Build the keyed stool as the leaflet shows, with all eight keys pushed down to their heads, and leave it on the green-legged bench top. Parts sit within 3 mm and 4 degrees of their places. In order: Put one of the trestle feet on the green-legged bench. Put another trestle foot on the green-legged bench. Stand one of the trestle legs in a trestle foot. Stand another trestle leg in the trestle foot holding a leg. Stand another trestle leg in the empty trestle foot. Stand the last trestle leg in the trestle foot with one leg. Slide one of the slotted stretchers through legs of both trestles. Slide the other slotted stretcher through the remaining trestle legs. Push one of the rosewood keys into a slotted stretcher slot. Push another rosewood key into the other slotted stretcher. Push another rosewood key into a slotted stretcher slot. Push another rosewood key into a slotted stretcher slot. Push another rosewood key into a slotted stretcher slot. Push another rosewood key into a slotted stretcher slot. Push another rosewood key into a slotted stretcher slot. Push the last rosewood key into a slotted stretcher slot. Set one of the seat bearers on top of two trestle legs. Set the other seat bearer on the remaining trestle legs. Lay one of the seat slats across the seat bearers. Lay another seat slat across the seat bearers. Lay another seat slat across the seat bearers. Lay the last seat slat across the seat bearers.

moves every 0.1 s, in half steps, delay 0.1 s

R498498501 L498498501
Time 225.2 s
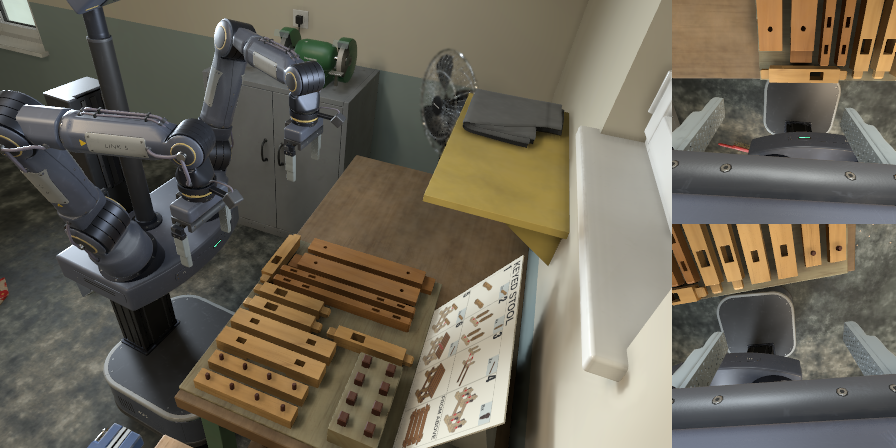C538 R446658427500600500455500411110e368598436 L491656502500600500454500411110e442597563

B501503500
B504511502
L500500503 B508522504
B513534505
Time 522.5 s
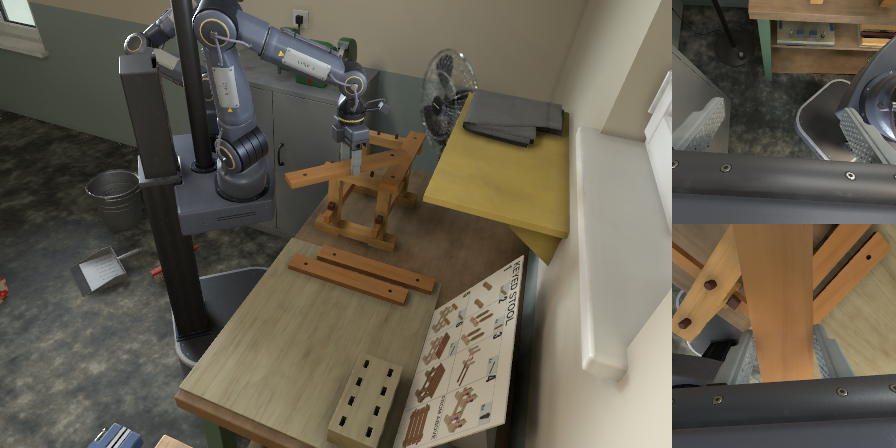C538 R523658512505600501545499411052e448571504 L432641671555579473456500410110e342640659

R546500551522464498500
R544500549522464498500
R541500552520464499500
R539502561517464499500
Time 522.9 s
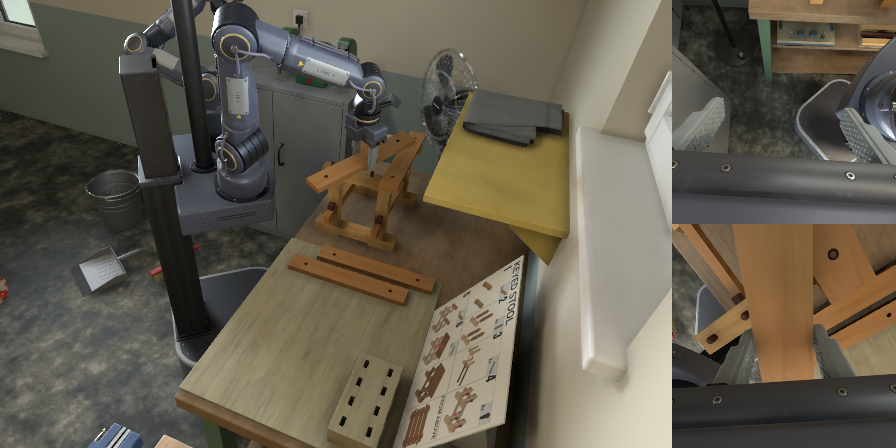C538 R531659521504599516564510424052e456573498 L432641671555579473456500410110e342640659

R533504573510462500500
R521508591499462498500
R508512603488464497500e586534483
R497516612479468496500
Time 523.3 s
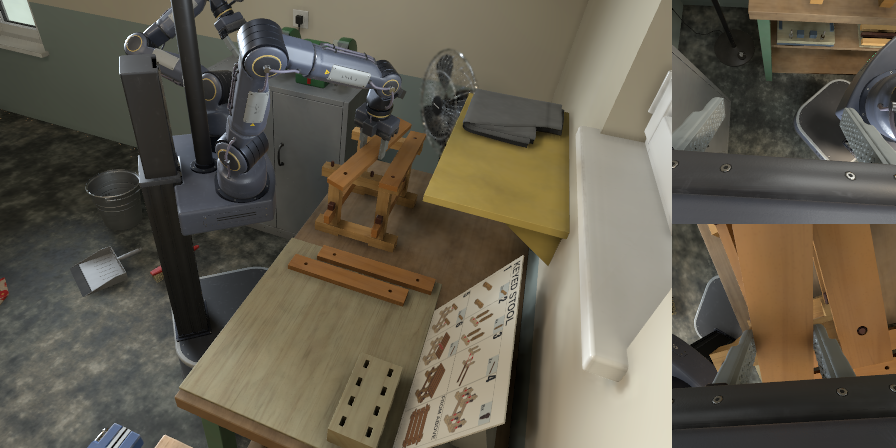C538 R537660537499598520582512444052e470578491 L432641670555579473457500410110e342640659

R493518610475472494500
R491516594476476496500
R492512573482482497500
R494504538490492498500
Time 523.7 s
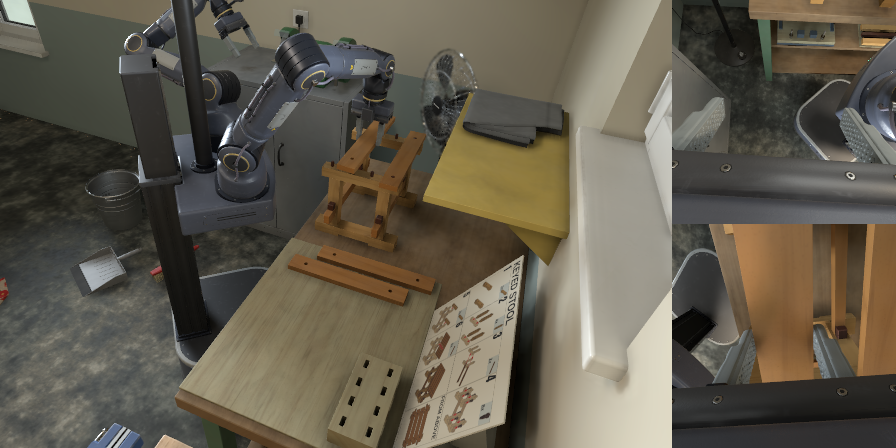C538 R536664558499600502591502460052e489585494 L432641671555579473457500410110e342640659

hold
hold
hold
hold
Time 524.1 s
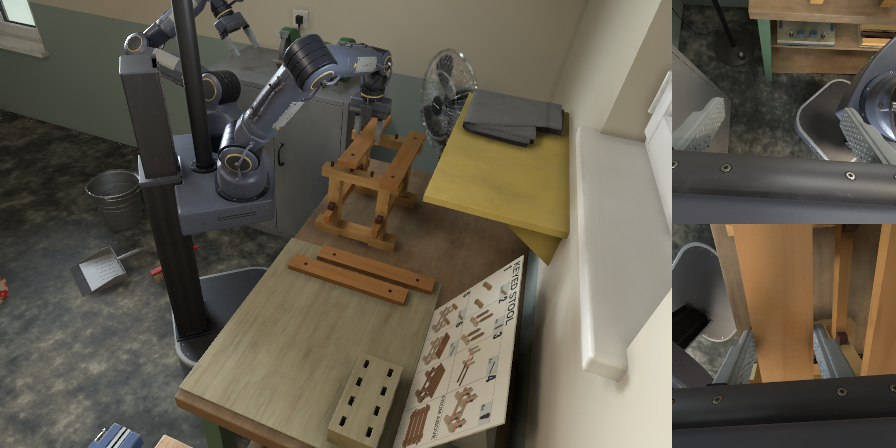C538 R535664561500600500592500462052e494587498 L432641671555579473456500410110e342640659

hold
R499508496500498500500
R502518493500496500500
R502522493
R500522497
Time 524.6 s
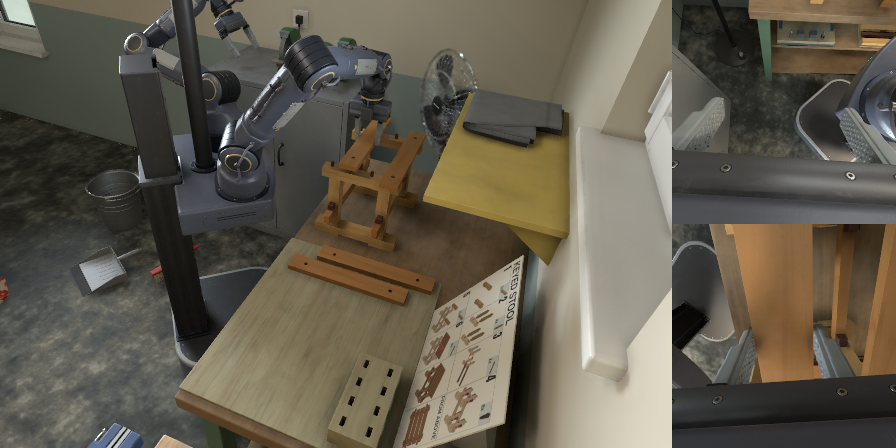C538 R536667561500600500593500463052e494587498 L432641671555579473456500410110e342640659

R499520498
R499518498
R499518498
R499518498
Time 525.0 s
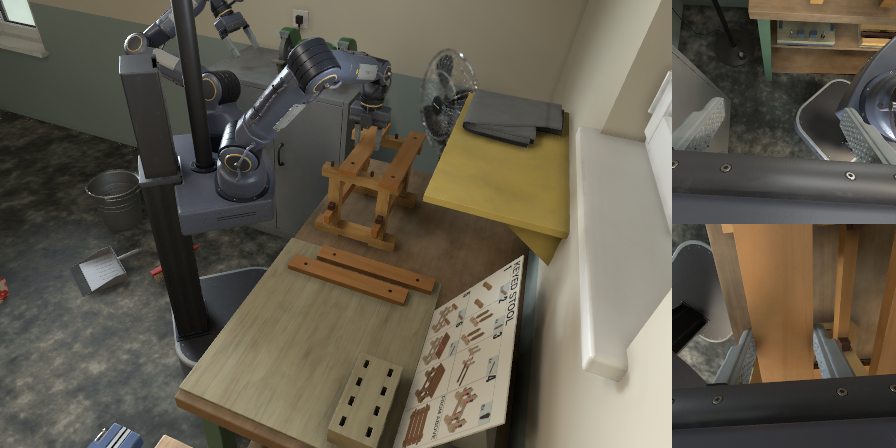C538 R536672561500600500593500463052e496588498 L432641671555579473456500410110e342640659

R499512498
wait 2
R500502500500500500510
R500502500500500500508
hold
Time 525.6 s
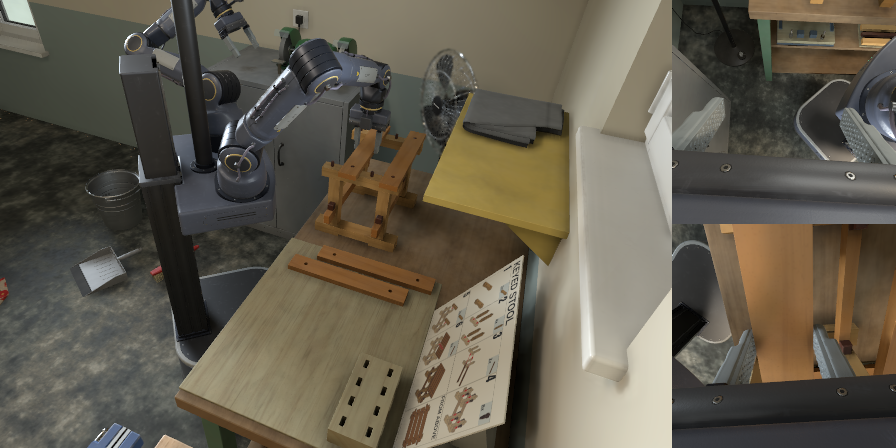C538 R536673561500600500593500463052e497589498 L432641671555579473456500410110e342640659

hold
R499490498
R499474498
R500464497
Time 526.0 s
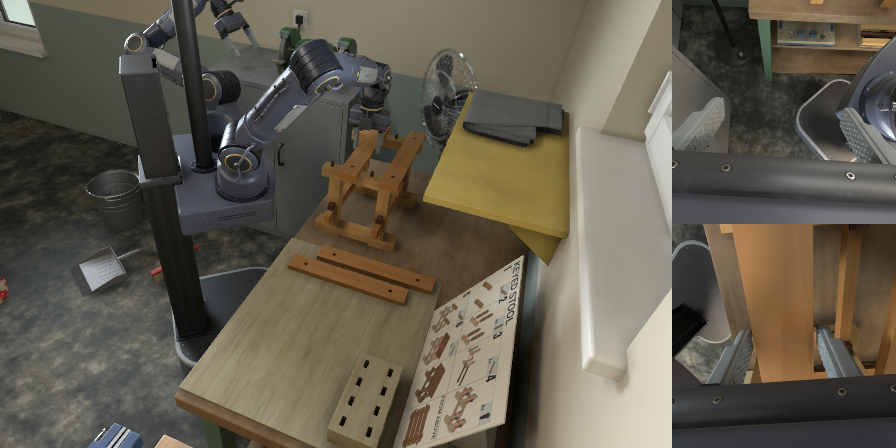C538 R536673561500600500593500463060e497589498 L432641671555579473456500410110e342640659

R500464497
R499472498
hold
hold
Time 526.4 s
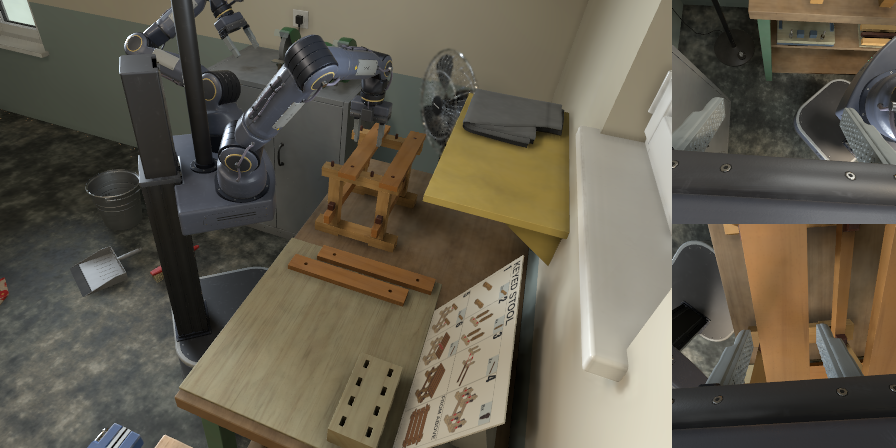C538 R536666561500600500593500463060e494587498 L432641671555579473456500410110e342640659

hold
hold
hold
R503494469500510500503
R507488438500522500500e463488470
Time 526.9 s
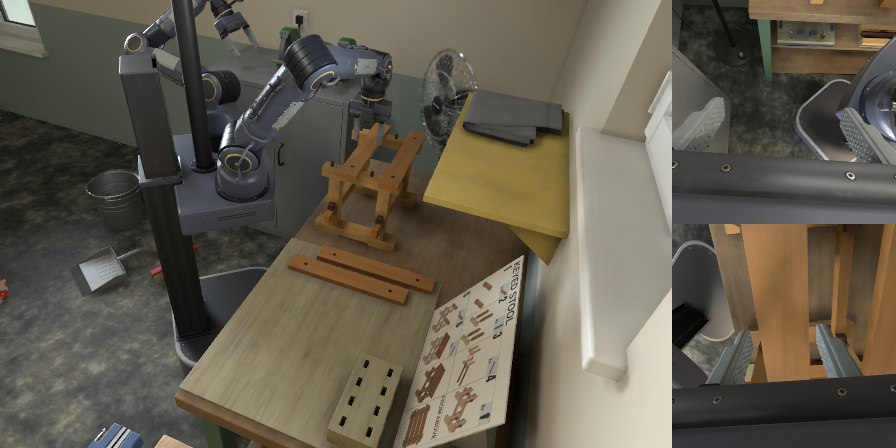C538 R536666561500600500593500463060e494587498 L432641671555579473456500410110e342640659

R510484410502532499500
R511484402500536500500
R510490400500540500500
R506496405500540500500
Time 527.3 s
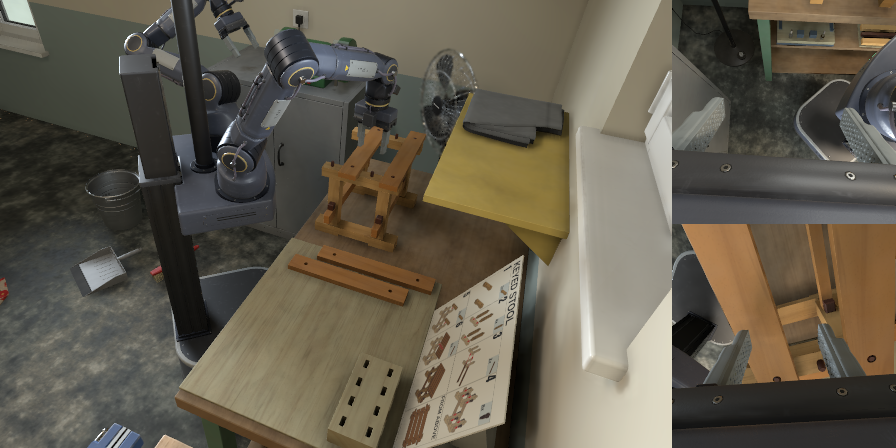C538 R538663543500600500582500443063e484583492 L432641670555579473456500410110e342640659

R502504409500540500500
R499510416500538500500
R498514420500538500500
R495516420500540500500
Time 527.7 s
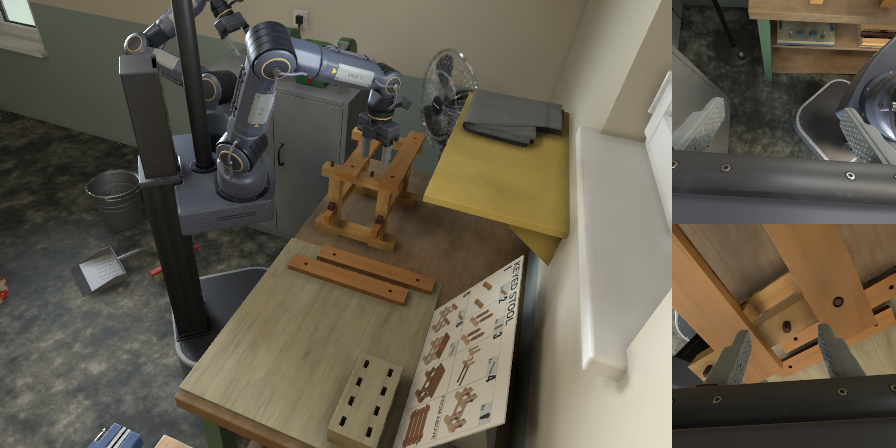C538 R538665523500600500560500420063e472579491 L432641671555579473456500410110e342640659

R493518421498540501500
R494520423498538501500
R497520426500538500500
R498520424500540500500
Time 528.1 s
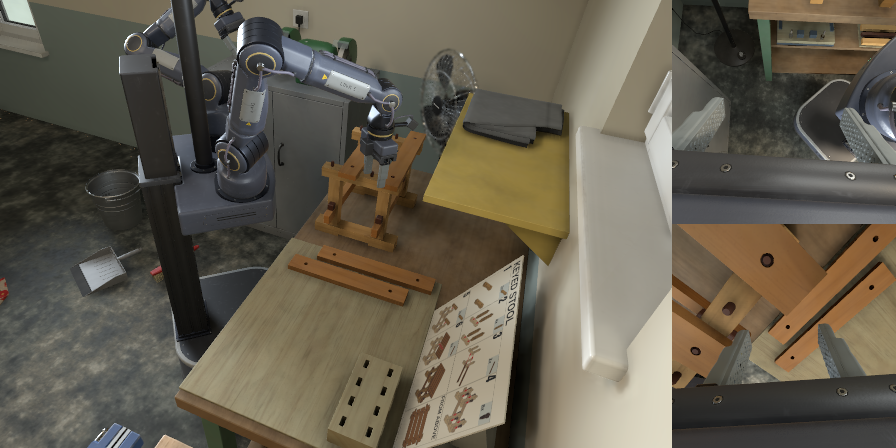C538 R537669507500600500535500407063e468578491 L432641671555579473456500410110e342640659

R499526432500540500500
R501534440500540500500
R504544451500538500500
R509552460497538500500
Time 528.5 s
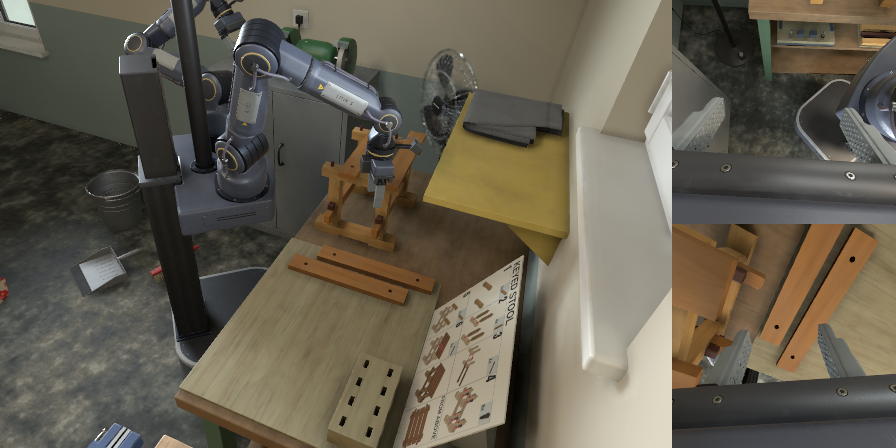C538 R537674496500600501511501401063e468578490 L432641670555579473456500410110e342640659

R513560474499538498500
R515568483500540500500e540528473
R516574488500540500500e546532471
R516572488500538500500
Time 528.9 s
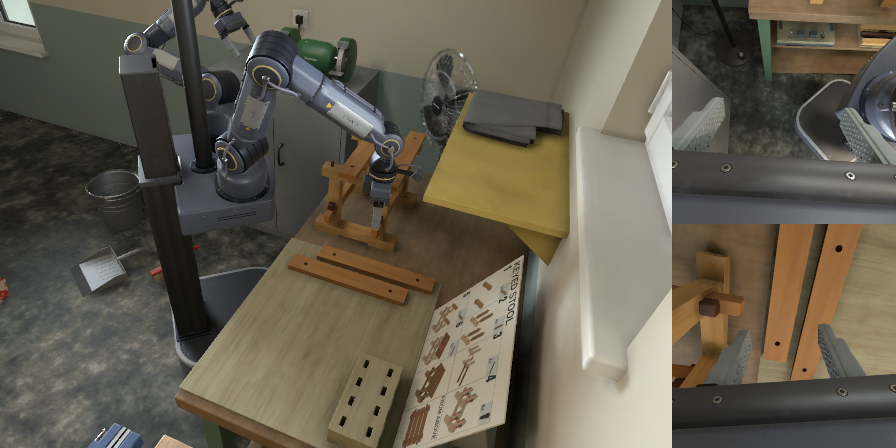C538 R540689490499600500479500402063e478585484 L432641670555579473456500410110e342640659

R514560492499530498500
R511546494499524498500
R505526496500514500500
hold
